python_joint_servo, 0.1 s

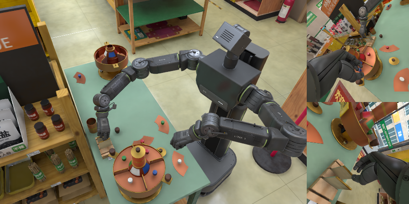R joints 84 37 -91 50 120 -54 -77, 690 -249 130, 28 -8 -95, 28 96 0, 12, tips 12 27 104, 20 51 105, 5 52 105, -8 34 56, -18 33 50. L joints 121 50 -106 108 104 -55 12, 510 122 313, 0 0 -100, -69 72 0, 10, tips 12 -28 104, 20 -51 105, 6 -51 105, -9 -34 56, -19 -34 49. Torso joints 666. Base. Camera 950 452 1170, -44 -51 -74, -76 65 1
right.servo_j([1.471, 0.640, -1.596, 0.876, 2.086, -0.934, -1.352])
right.gripper.move(0.012)
right.move_thumb(0.012, 0.027, 0.104)
right.move_index(0.020, 0.051, 0.105)
right.move_middle(0.005, 0.052, 0.105)
right.move_ring(-0.008, 0.034, 0.056)
right.move_little(-0.018, 0.033, 0.050)
left.servo_j([2.114, 0.870, -1.855, 1.892, 1.808, -0.958, 0.213])
left.gripper.move(0.010)
left.move_thumb(0.012, -0.028, 0.104)
left.move_index(0.020, -0.051, 0.105)
left.move_middle(0.006, -0.051, 0.105)
left.move_ring(-0.009, -0.034, 0.056)
left.move_little(-0.019, -0.034, 0.049)
torso.move(0.666)
base.move(0.000, 0.000, 0.000)

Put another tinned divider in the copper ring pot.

right.servo_j([1.443, 0.596, -1.570, 0.798, 2.104, -0.958, -1.439])
right.move_thumb(0.013, 0.027, 0.104)
right.move_little(-0.018, 0.033, 0.049)
left.servo_j([2.114, 0.871, -1.855, 1.894, 1.808, -0.958, 0.214])
left.move_thumb(0.012, -0.027, 0.104)
left.move_middle(0.005, -0.051, 0.105)
left.move_ring(-0.009, -0.034, 0.055)
left.move_little(-0.018, -0.034, 0.049)
